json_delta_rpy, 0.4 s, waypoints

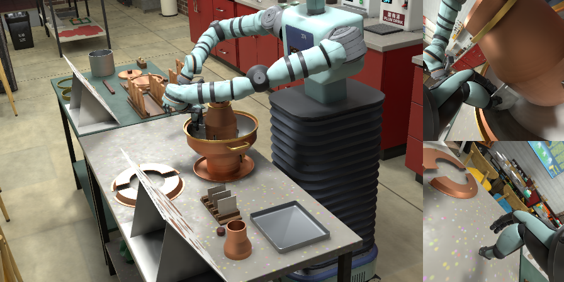R 502 -287 892, 0 0 -100, 100 0 0, 43, tips 13 11 105, 17 67 106, 4 68 105. L 497 -49 914, -10 -6 -99, 72 69 -11, 0, tips 12 -33 104, 17 -46 105, 3 -45 105. Base. Camera 1075 1574 1687, -32 -84 -44, -92 39 -7

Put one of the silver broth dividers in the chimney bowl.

{"right": {"position": {"x": 0.2, "y": -0.1, "z": 0.0}, "thumb": {"thumb_x": 0.2, "thumb_y": 0.2, "thumb_z": 0.0}, "index": {"index_x": 0.0, "index_y": 0.2, "index_z": 0.0}, "middle": {"middle_x": 0.0, "middle_y": 0.1, "middle_z": 0.0}}, "left": {"position": {"x": 0.0, "y": 1.1, "z": 25.2}, "grip": 0.14, "thumb": {"thumb_x": -0.1, "thumb_y": 7.5, "thumb_z": 0.1}, "index": {"index_x": 0.4, "index_y": -7.9, "index_z": 0.1}, "middle": {"middle_x": 0.3, "middle_y": -8.0, "middle_z": -0.2}}, "base": {"forward": 0.0, "left": 0.1, "turn_left": 0.0}}
